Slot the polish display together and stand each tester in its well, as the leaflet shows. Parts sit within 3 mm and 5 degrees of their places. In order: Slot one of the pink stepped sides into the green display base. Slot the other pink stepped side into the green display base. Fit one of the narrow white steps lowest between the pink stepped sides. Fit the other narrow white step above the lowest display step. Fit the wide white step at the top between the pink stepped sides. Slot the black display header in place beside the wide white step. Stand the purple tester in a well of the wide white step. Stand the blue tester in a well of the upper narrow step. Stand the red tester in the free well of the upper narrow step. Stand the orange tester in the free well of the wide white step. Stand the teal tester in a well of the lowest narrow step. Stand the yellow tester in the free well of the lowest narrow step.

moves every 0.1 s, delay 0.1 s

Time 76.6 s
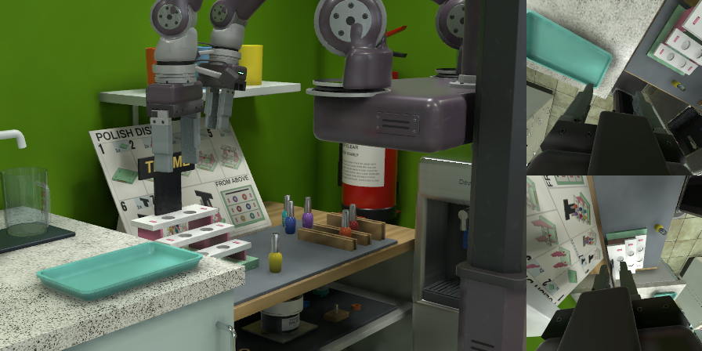C511 R478558662491599487583500444027e534458651 L465557560499600501540500592073e499439557

R544529539509496494503
R543528539509496495500
R543528538509496495500
R542528538508496495500
R542527539509496495500
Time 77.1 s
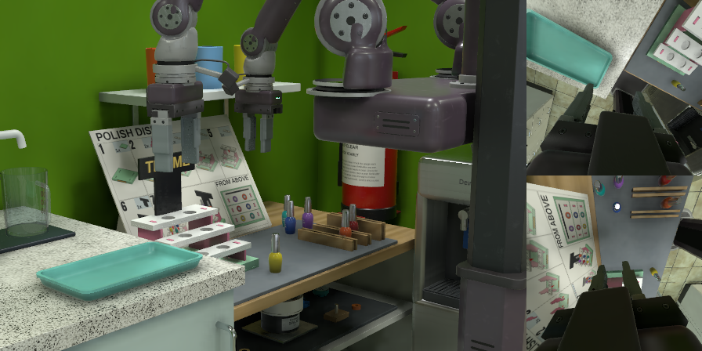C511 R501575684501600502587500450030e537462660 L465557560499600501540500592073e499439557

R542527539509496495500
R542528538509496495500
R541529537509496496500
R538529535509496496500
R529531526507497497500
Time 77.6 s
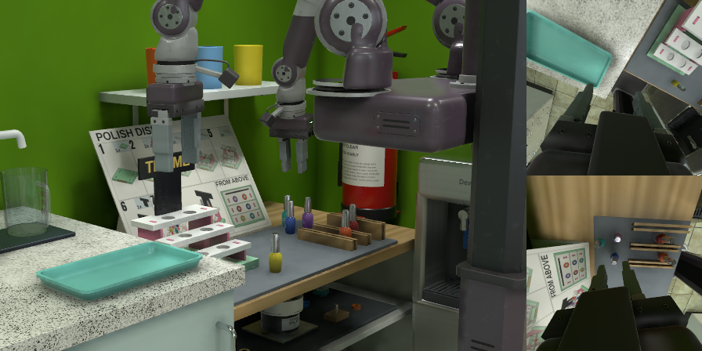C511 R519588702508598516590500456030e542471672 L465557560499600501540500592073e499439557

R519531518505498498500
R510525509
R504516503
R501507500
hold
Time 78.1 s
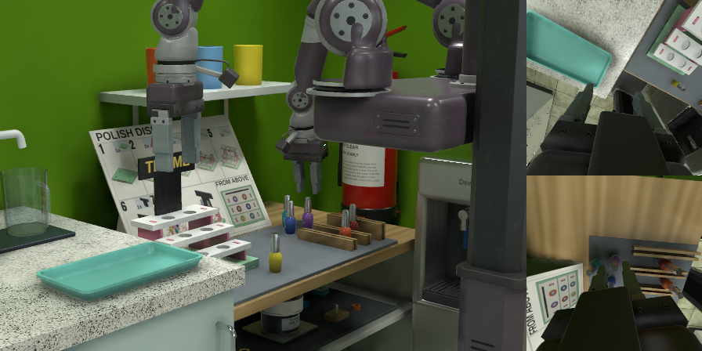C511 R524600707509598520591500457030e542481675 L465557560499600500540500592073e499439557

hold
hold
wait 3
R500500500
hold
hold
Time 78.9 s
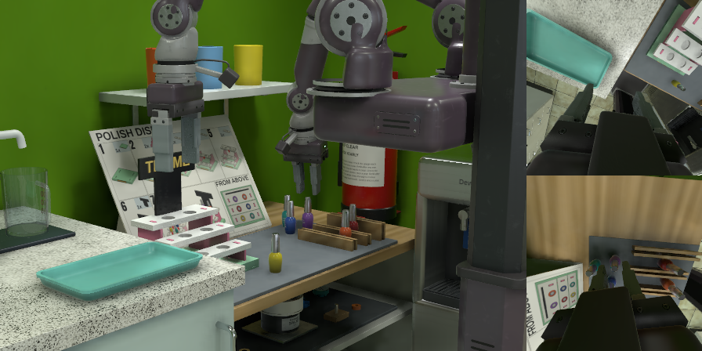C511 R524600707509598520591500457030e542481675 L465557560499600500540500592073e499439557

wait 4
R501504499
R501508499
R500510499
R500509499
R501508499
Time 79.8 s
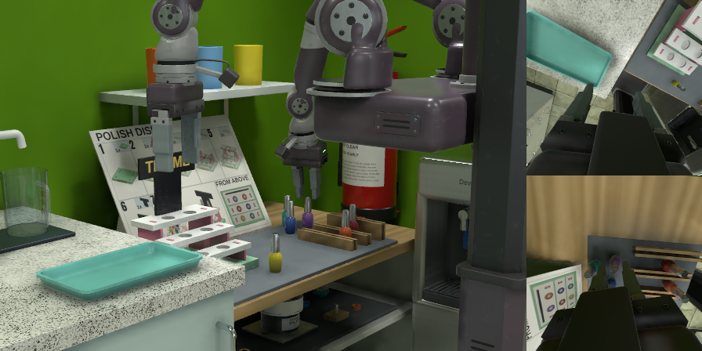C511 R524603707509598520590500457030e541485676 L465557560499600500540500592073e499439557

R501508499
R501507500
R501506500
R501504500
hold
